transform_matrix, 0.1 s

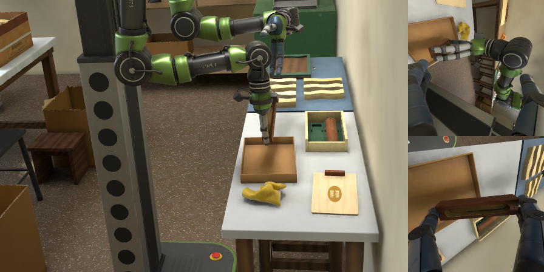R 388 -97 125, 12 56 -82, 8 82 57, 126, tips 0 -74 146, 12 77 146, -12 76 145. L 391 -8 300, -19 -85 -50, -17 -47 86, 126, tips 0 85 139, 12 -84 141, -12 -84 140. Base. Camera 477 -1714 826, -16 89 -42, 99 14 -7
right matrix: -0.990 0.076 0.119 0.388 0.130 0.820 0.558 -0.097 -0.055 0.568 -0.821 0.125; gripper: 0.126; thumb: 0.000 -0.074 0.146; index: 0.012 0.077 0.146; middle: -0.012 0.076 0.145
left matrix: 0.967 -0.173 -0.187 0.391 -0.248 -0.472 -0.846 -0.008 0.058 0.865 -0.499 0.300; gripper: 0.126; thumb: 0.000 0.085 0.139; index: 0.012 -0.084 0.141; middle: -0.012 -0.084 0.140
base: 0.000 0.000 0.000

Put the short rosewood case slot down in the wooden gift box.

right matrix: -0.986 0.052 0.161 0.401 0.152 0.686 0.711 -0.088 -0.073 0.726 -0.684 0.144; gripper: 0.118; thumb: 0.000 -0.062 0.150; index: 0.012 0.066 0.150; middle: -0.012 0.065 0.150
left matrix: 0.967 -0.173 -0.187 0.391 -0.248 -0.472 -0.846 -0.008 0.058 0.864 -0.499 0.300; index: 0.012 -0.084 0.140
